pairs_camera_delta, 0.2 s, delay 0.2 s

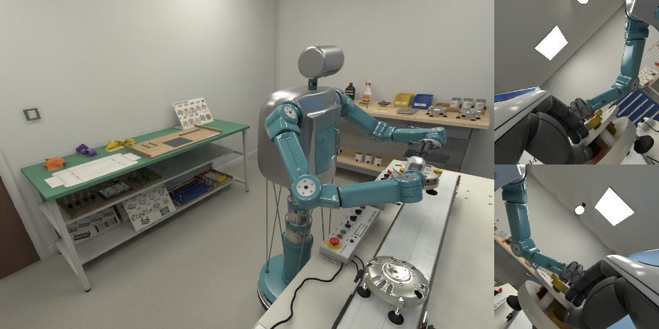R 587 36 909, 51 34 79, 39 -91 14, 12, tips 14 31 124, 23 56 125, 6 59 125. L 664 -6 991, -46 85 -25, 46 47 76, 12, tips 15 -29 123, 23 -54 125, 6 -57 124. Base. Camera 739, -4 -91 -41

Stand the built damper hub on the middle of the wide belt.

R: position x=+8 y=+7 z=-8 rotation rx=-0.8 ry=-0.1 rz=+0.4 grip=-12 thumb thumb_x=+2 thumb_y=+25 thumb_z=-10 index index_x=-1 index_y=-7 index_z=-3 middle middle_x=+0 middle_y=-6 middle_z=-2 | L: position x=+9 y=+6 z=-8 rotation rx=+0.6 ry=+0.2 rz=-0.5 grip=-11 thumb thumb_x=+3 thumb_y=-25 thumb_z=-9 index index_x=-1 index_y=+3 index_z=-1 middle middle_x=-1 middle_y=+8 middle_z=-4
